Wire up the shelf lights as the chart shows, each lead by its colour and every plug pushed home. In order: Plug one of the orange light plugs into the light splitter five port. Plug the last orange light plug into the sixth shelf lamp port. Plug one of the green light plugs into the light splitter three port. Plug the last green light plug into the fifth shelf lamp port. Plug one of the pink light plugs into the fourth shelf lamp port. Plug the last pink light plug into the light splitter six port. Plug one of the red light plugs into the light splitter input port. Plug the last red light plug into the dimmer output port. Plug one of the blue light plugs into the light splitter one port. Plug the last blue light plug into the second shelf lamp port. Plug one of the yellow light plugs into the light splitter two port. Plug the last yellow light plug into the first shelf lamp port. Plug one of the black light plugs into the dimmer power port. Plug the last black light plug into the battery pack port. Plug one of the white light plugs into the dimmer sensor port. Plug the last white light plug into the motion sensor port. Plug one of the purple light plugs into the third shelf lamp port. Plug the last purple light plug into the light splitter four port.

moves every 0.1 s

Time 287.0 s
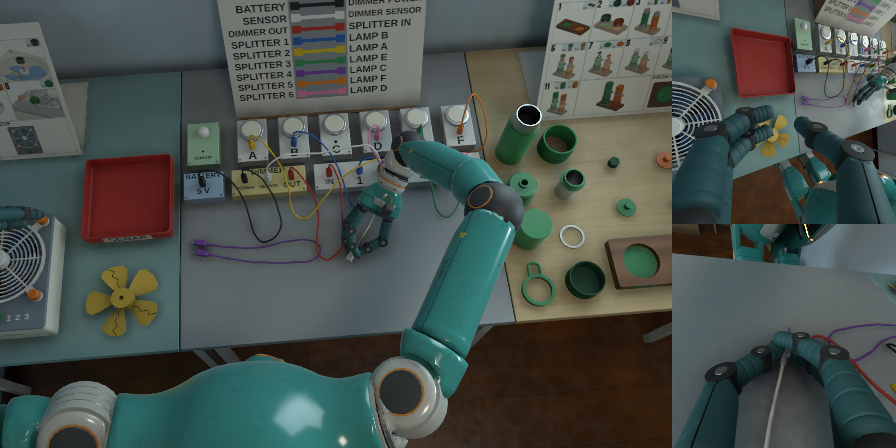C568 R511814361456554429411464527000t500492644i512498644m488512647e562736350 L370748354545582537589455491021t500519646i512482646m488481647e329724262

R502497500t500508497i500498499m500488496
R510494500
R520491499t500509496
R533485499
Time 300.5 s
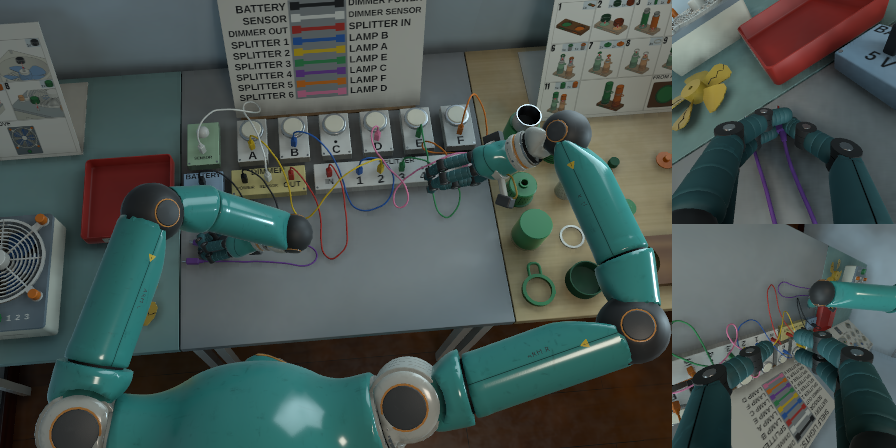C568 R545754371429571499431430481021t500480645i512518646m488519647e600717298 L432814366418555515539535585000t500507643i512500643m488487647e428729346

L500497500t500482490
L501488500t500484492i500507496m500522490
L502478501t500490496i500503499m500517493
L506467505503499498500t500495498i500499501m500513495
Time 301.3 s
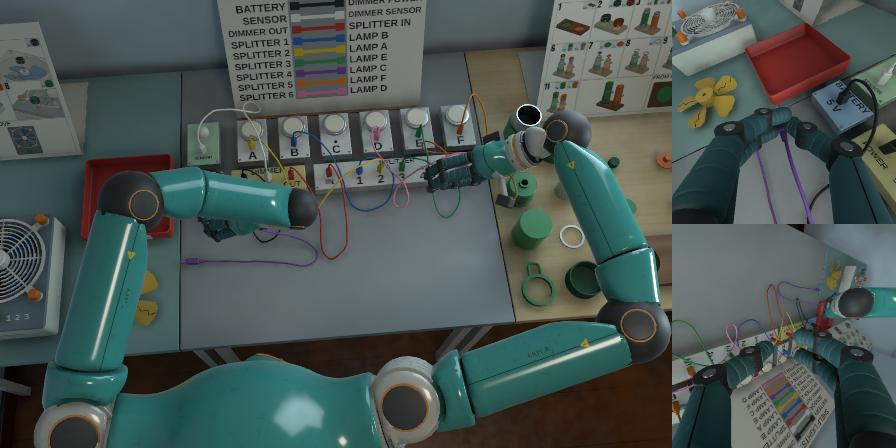C568 R545754371429571499431430481021t500480645i512518646m488519647e600717298 L438792371423561519537519591000t500508644i512500644m488487647e425711343

L525468521521491483500e498476491
L526473521521489482500e498481492
L526477521520489480500
L526480523520488479500
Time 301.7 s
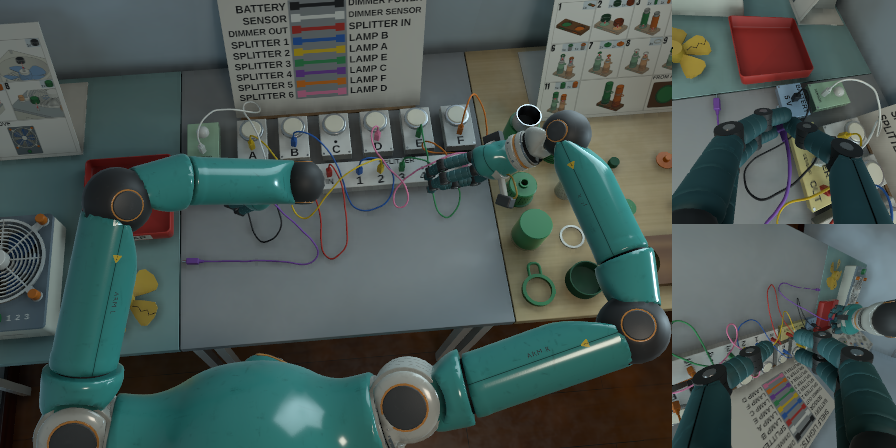C568 R545754371429571499431430481021t500480645i512518646m488519647e600717298 L451778381440573531520477595000t500508644i512499643m488487647e424702339

L526484523519487479500
L527487524517487478500
L528489524516486477500t500491496i500503499m500516494
L528492524515486476500t500493498i500501500m500514495
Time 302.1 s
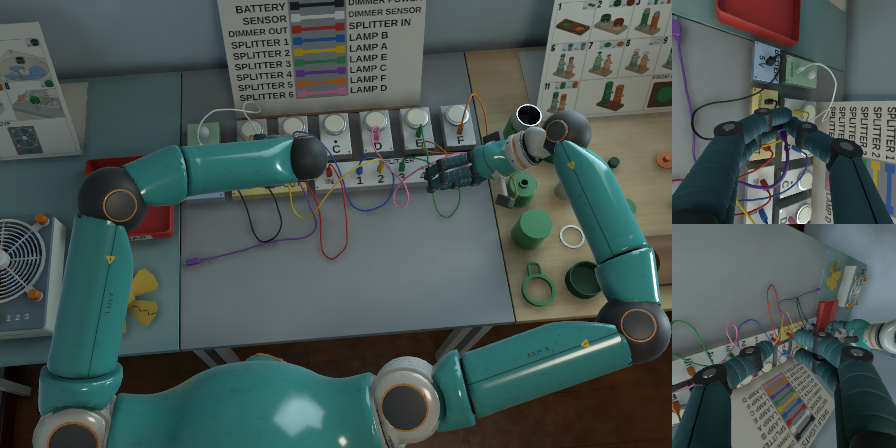C568 R545754371429571499431430481021t500480645i512518646m488519647e600717298 L462772391456581539493453588000t500508644i512499643m488487647e423701339

L528495524513486475500t500491496i500503499m500516494
L528498524512485474500t500488494i500505497m500517492
L528501524510485474500t500485492i500507496m500519491
L529504524508485474500t500484492i500508496m500521490
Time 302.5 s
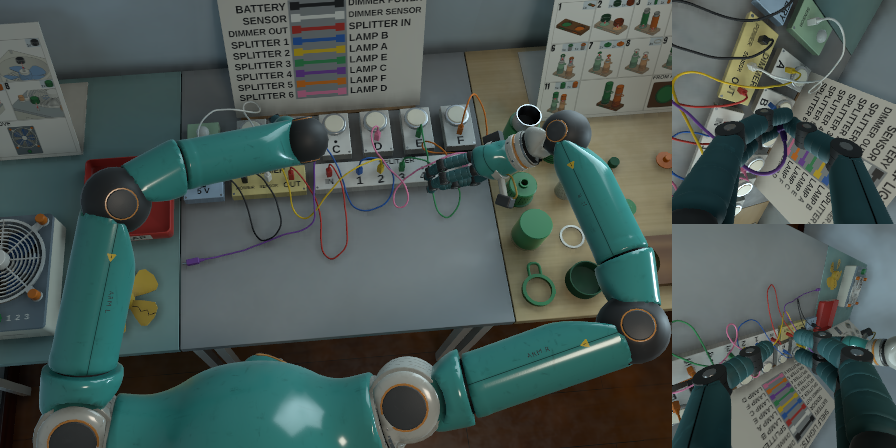C568 R545754371429571499431430481021t500480645i512518646m488519647e600717298 L477771403480585548450449570000t500508644i512501643m488488647e424704340

L529507525507485474500t500482490i500509495m500523488
L529513525506485474500t500481490i500509495m500524488
L529520525505486475500i500509495m500525488
L528529524503488478500
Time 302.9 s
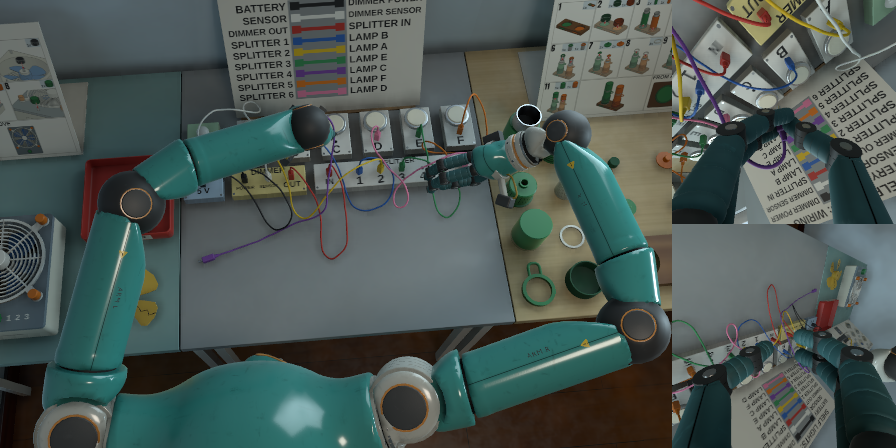C568 R545754371429571499431430481021t500480645i512518646m488519647e600717298 L490776414502585553419470551000t500507644i512502642m488488647e427713343

L526538521501491482500t500479488m500522490
L519544516501495490500
L511543509
L505535504
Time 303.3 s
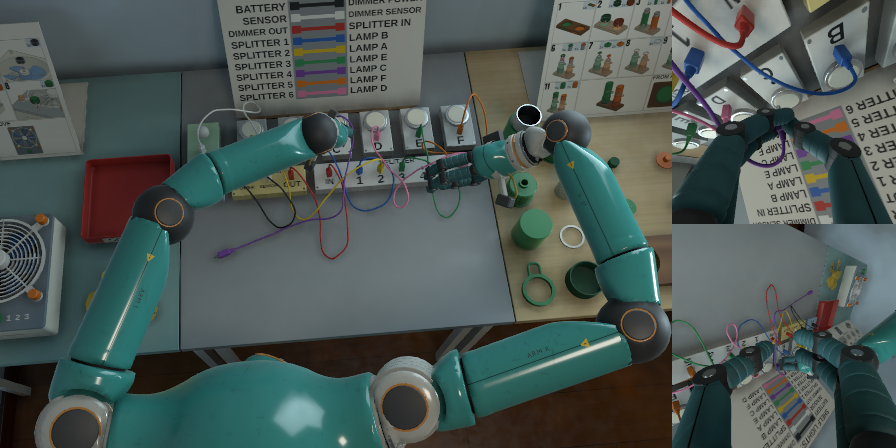C568 R545755371429571499431430481021t500480645i512518646m488519647e600717298 L499793421511583554411484543000t500506644i512502642m488487648e434729345

L502523501t500482490i500508496m500522490
L500511500t500488494i500503499m500517493
L500504500t500492497i500500501m500513495
hold
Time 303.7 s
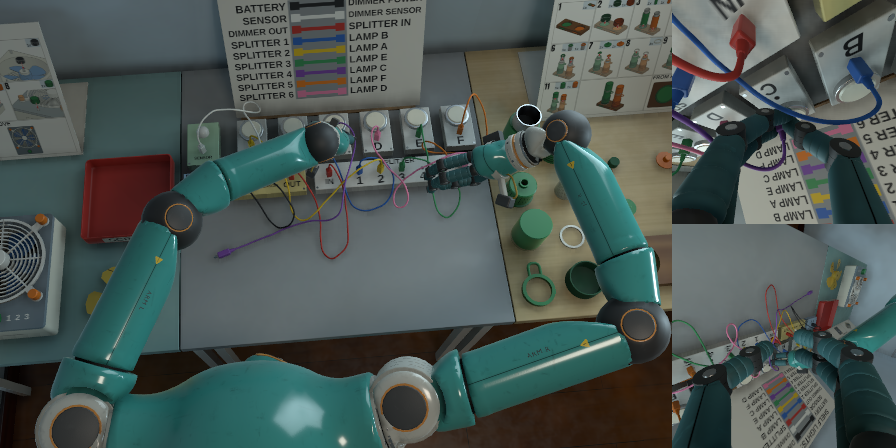C568 R545754371429571499431430481021t500480645i512518646m488519647e600717298 L499800421511583555411484543000t500507644i512501644m488487648e435733345

Lt500491496i500501499m500514495
L500500499500500499500i500502499
L500503498
L499506498500500498500
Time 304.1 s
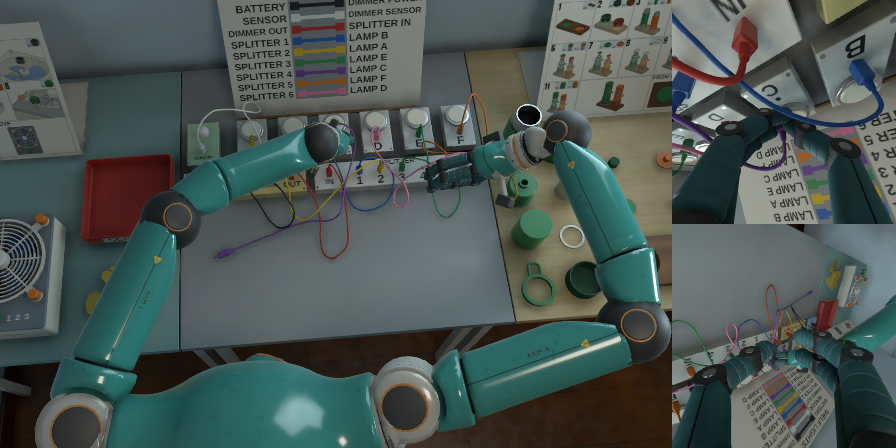C568 R545754371429571499431430481021t500480645i512518646m488519647e600717298 L499800421512583555411484543000t500507645i512500644m488487648e435733345

L499508499
L500507500
L501506500
L500505500
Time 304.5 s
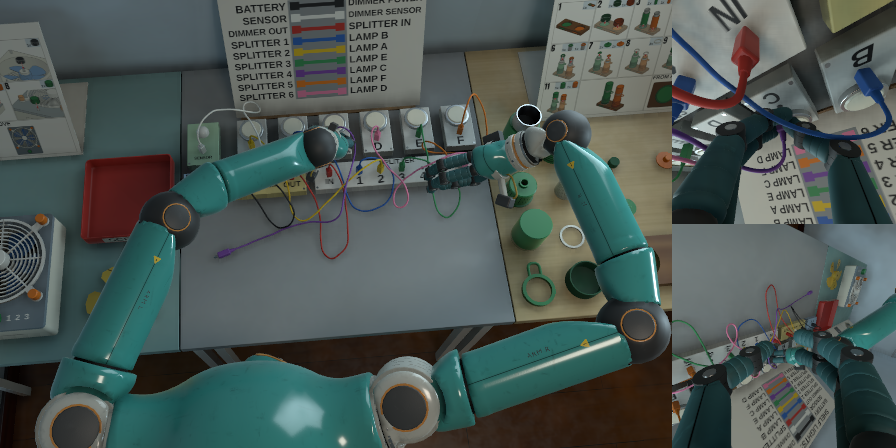C568 R545754371429571499431430481021t500480645i512518646m488519647e600717298 L499803421513583555411486543000t500507644i512500644m488487648e434735345

L500506500t500488494i500504498m500516493
L500507500t500486493i500506497m500518492
L500509500t500483491i500508496m500520491
L500512499t500481490i500509495m500522490e504502499
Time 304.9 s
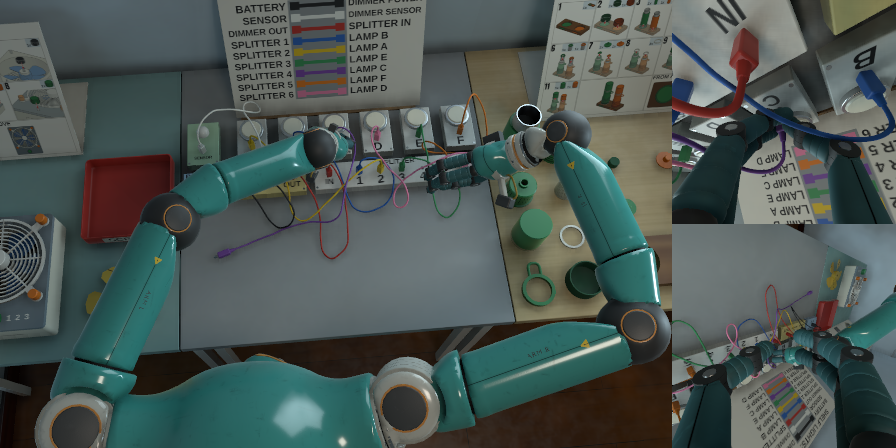C568 R545754370429571499431430481021t500480645i512518646m488519647e600717298 L499804421513582555411486543000t500507644i512501643m488487648e434735345

L500513499t500480488i500510494m500523489e506504500
L500514499t500479488i500511494m500524489e503508500
L500514500
L500510499
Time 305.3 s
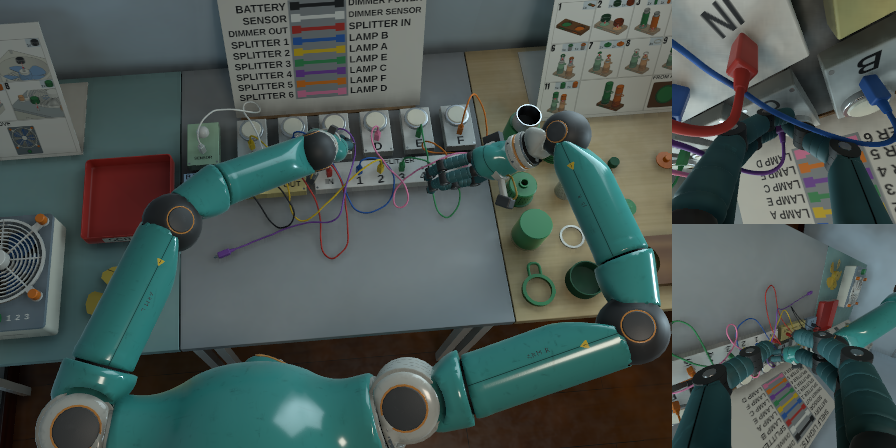C568 R545754370429571499431430481021t500480645i512518646m488519647e600717298 L499805421513582556411485543000t500506644i512502643m488487648e435736345

L500504499
L501498499
L501497499
hold
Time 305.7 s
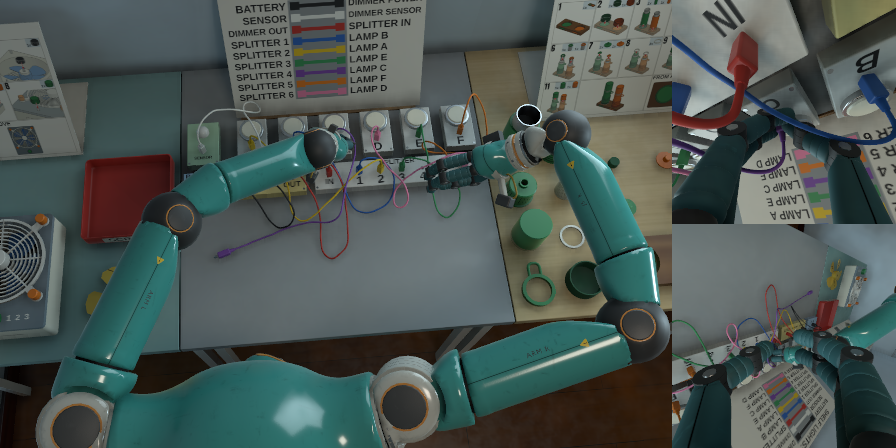C568 R545755371429571499431430481021t500480645i512518646m488519647e600717298 L499805421513583555411486543000t500506644i512502643m488487648e435735345

Lt500484492i500506497m500520491
Lt500483491m500521490
Li500507496
L500499499t500489494i500501499m500515493
L500500499t500502499i500489502m500504497
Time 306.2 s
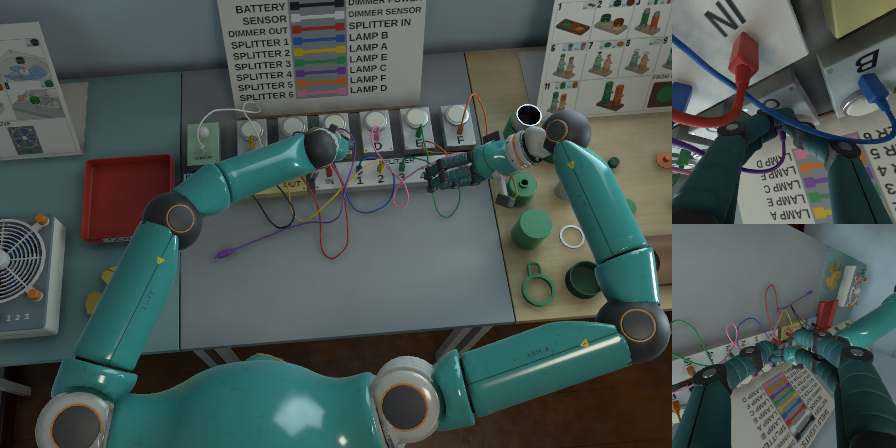C568 R545754371429571499431430481021t500480645i512518646m488519647e600717298 L499805421513583555411486543000t500507644i512502643m488487648e435735345

L500499500t500512501i500484503m500496498
L500497499t500513501i500483503m500495498
L498490496t500512502i500487502m500494499
R498501500499500500500 L495482492t500505501i500493501
